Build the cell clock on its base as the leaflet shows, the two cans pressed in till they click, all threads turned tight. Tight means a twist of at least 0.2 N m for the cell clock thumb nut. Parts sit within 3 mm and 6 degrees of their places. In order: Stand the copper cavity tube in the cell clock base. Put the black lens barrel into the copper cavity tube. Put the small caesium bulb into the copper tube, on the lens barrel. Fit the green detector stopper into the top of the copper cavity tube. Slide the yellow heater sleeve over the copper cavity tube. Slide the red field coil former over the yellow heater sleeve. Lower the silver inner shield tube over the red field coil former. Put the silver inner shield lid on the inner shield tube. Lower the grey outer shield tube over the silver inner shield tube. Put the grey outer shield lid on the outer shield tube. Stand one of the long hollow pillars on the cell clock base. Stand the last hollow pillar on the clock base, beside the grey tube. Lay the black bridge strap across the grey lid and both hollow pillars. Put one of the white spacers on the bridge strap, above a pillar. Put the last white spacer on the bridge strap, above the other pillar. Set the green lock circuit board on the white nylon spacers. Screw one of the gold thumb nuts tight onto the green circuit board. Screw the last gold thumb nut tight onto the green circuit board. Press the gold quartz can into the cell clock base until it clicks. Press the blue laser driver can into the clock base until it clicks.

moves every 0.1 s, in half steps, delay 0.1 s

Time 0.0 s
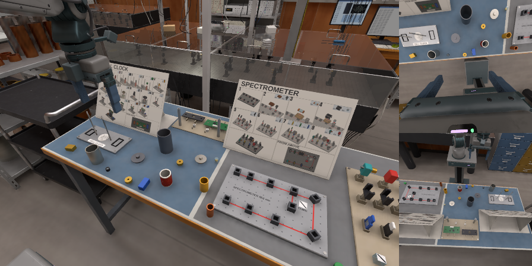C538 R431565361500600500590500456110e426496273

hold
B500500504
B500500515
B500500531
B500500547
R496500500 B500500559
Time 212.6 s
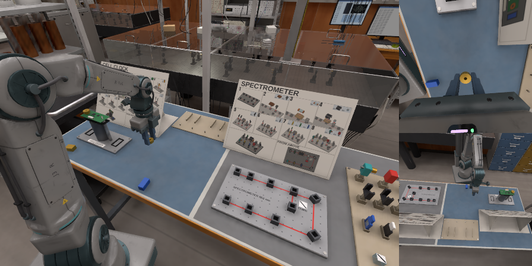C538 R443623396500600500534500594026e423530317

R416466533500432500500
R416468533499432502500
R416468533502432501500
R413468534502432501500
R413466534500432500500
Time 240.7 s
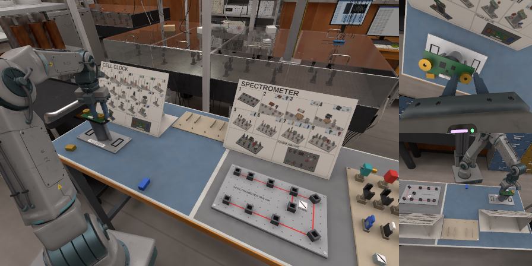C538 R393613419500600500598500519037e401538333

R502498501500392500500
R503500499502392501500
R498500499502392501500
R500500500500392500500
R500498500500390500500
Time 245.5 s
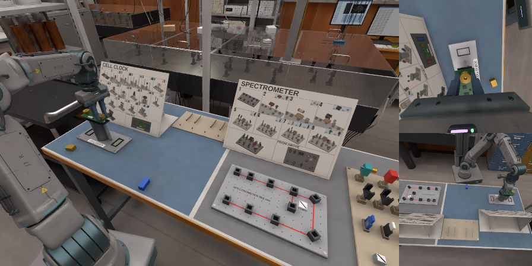C538 R392612419499600500446500416024e385543332

hold
R503500499498514499500
R503500499498524499500
R503500499500522500500
R503500499500514500500
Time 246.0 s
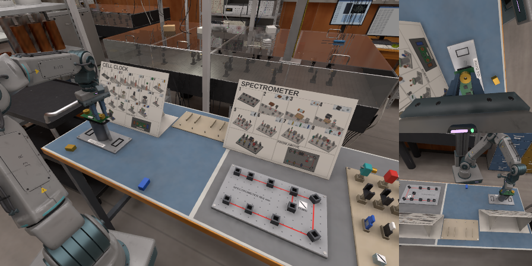C538 R392612419500600500440500420024e384544332

hold
hold
R501500498498504499512
hold
hold
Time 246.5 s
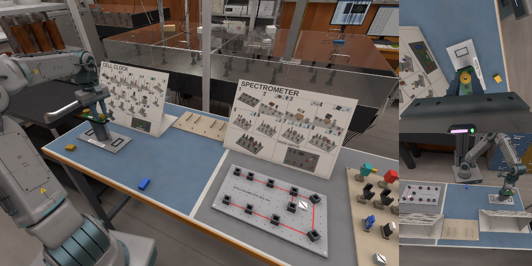C538 R392612419500600500435500424026e384544332

hold
R500496500
R500480500
R499462497502496501500
R492458485501486503500
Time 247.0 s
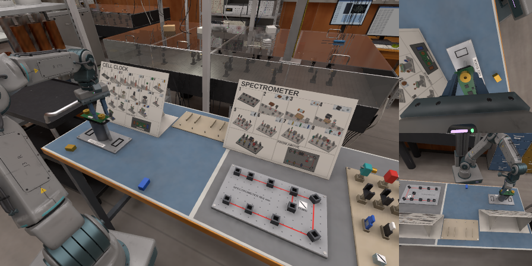C538 R393609419500600500435500424036e384543332

R481466471503470504500
R471488459504454506500
R463506456505440509516
R461520457505434509500
R458524462503434508500
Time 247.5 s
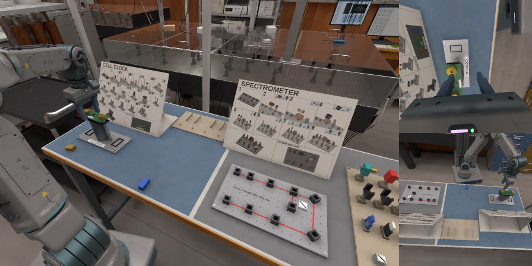C538 R385606410494600502471500404052e392536321

R457528469502434510500e516490485
R461532475499434511500
R459534478499434511500
R459536483497434510500
R458538486497432510500
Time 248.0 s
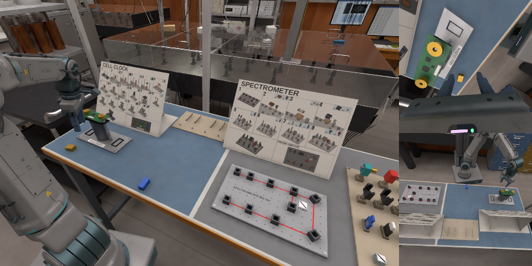C538 R375615403486599495529500404052e395535321

R458538491496432509500
R458538495496434509500
R456538499493434510500
R454542504492434507500
R453542511492434507500e458540551
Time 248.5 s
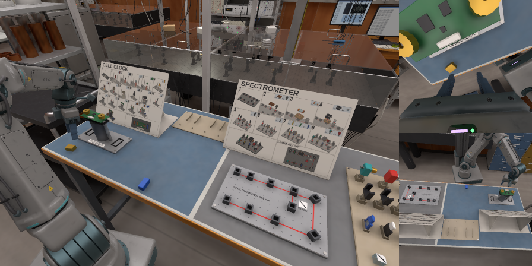C538 R365624402485597483574499433052e390539328

R450546516493434505500
R450548521493438505500
R459546520494452504500
R470536517495468502500
R484520510497482501500
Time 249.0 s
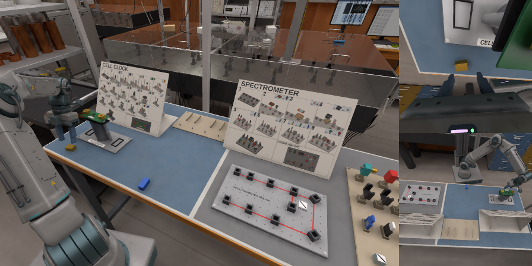C538 R353636406493595470597500477052e380551341

hold
hold
hold
R498514499
R500528500
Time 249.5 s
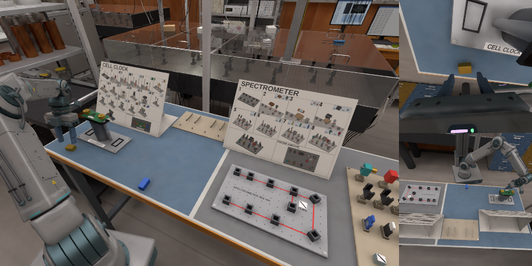C538 R352638407495595469598500483052e378554344

R500538500
R500534500
R500522500
hold
hold
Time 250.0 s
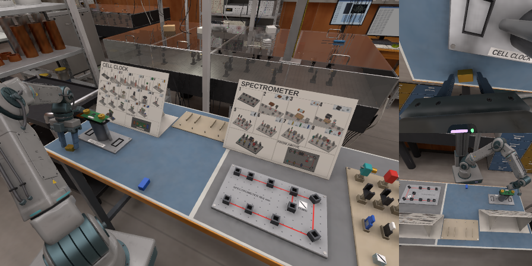C538 R352645407495595469598500483052e377556346

R501498498500500500472
hold
hold
hold
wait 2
R499482502
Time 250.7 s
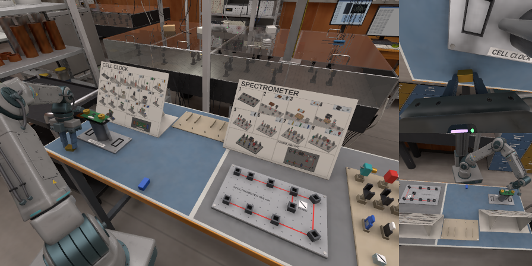C538 R352645407495595469598500483035e377555346

R498466504502498501500
R492454512502490501500
R483454523500480500500
R474464541498462499500
R472476553498448499500e477558549
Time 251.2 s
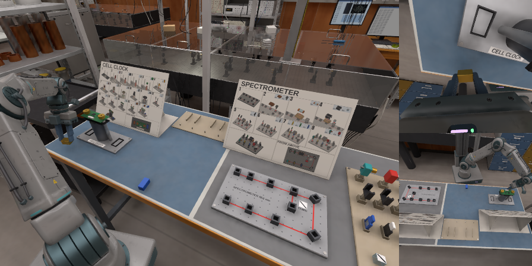C538 R349635410498595469600500492035e378555346

R480488555500438500500
R491494551500436500500
R504498546500434500500
R514502544500436500500
R525504541500436500500
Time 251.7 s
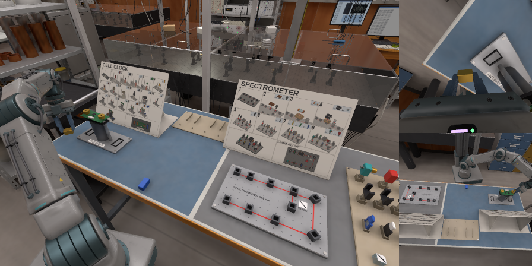C538 R347633424516595473586500551035e374571360

R537504540500436500500
R549506537500436500500
R559510535500440500500
R554514526500454500500
R541516515502470501500
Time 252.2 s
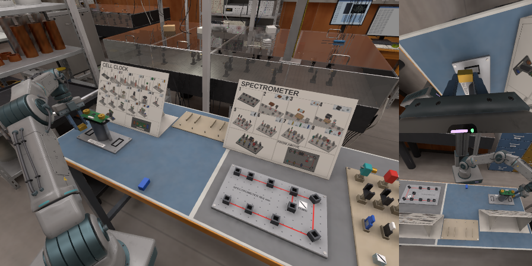C538 R358635433526595483552501585035e376572362

R523512507503486499500
R510504503
hold
hold
R504510497
